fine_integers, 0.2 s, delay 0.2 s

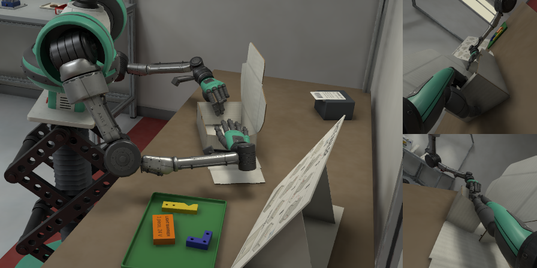R 461 -97 11, -13 58 -81, 4 82 58, 28, tips 50 105 74, 27 143 97, 5 153 102, -18 145 98, -39 123 85. L 456 122 50, 38 -48 -79, -8 84 -54, 30, tips 15 -4 125, 21 -49 123, 4 -49 122, -11 -42 62, -21 -39 60. Base. Camera 294 -1463 748, 6 90 -44, 100 -5 4
46112,-9685,1076,-5,-28595,-9135,2816,5008,10524,7432,2677,14339,9658,479,15342,10192,-1752,14464,9761,-3947,12277,8530,45614,12227,5043,-2572,26709,-7708,3017,1472,-417,12485,2069,-4947,12269,366,-4921,12170,-1062,-4227,6229,-2121,-3865,5983,0,0,0

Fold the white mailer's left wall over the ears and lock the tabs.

46006,-9612,-275,-74,-28450,-9091,3050,5001,10336,7733,2681,14350,9645,474,15300,10232,-1740,14426,9789,-3995,12197,8645,45497,11858,2905,-2469,27179,-7145,3067,1508,-498,12494,2066,-4928,12261,484,-5184,12141,-1061,-4117,6440,-2144,-3872,5906,-7,-5,-2
